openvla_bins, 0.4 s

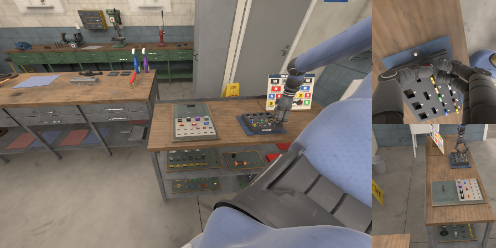R 596 -21 880, 2 81 59, -30 57 -76, 8, tips 0 -14 155, 15 16 159, -15 16 160. Base. Head -37 40. Camera 613, 0 -76 -65

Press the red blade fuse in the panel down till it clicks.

113 109 112 129 128 129 41 128 125 129 128 128 128 128 128 128 128 128 128 128 128
